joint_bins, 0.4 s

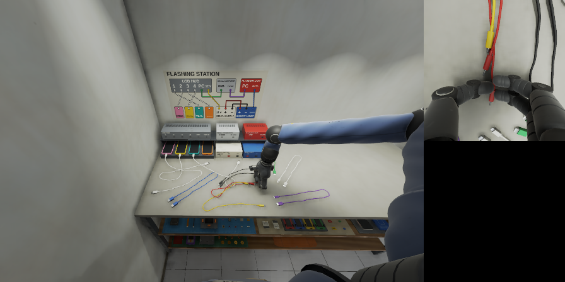R joints 91 61 -115 119 -68 -12 155, 589 -380 3, 0 0 -100, 99 -16 0, 0, tips 0 -12 158, 15 6 158, -15 10 160. Torso joints 754. Base. Camera 140 -21 759, 76 -11 -65, -15 -99 0

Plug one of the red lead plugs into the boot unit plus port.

131 130 130 130 124 131 126 0 128 128 128 128 128 128 128 128 128 128 128 128 128
